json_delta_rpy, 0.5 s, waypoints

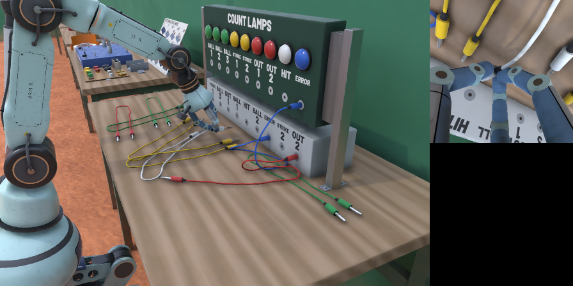R 504 7 44, 42 -1 -91, -8 100 -5, 3, tips 0 -19 144, 1 2 145, -8 1 148. Base. Camera 113 -923 473, 35 83 -43, 91 -41 -3

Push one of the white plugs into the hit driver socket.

{"arm": {"position": {"x": 41.3, "y": 3.9, "z": 3.2}, "rotation": {"roll": 0.3, "pitch": -4.8, "yaw": 4.2}, "grip": 0.23, "thumb": {"thumb_x": 0.0, "thumb_y": 24.3, "thumb_z": -14.0}, "index": {"index_x": -30.3, "index_y": -17.9, "index_z": -29.4}, "middle": {"middle_x": 37.7, "middle_y": -18.7, "middle_z": -35.7}}, "base": {"forward": 0.1, "left": 0.0, "turn_left": 0.0}}
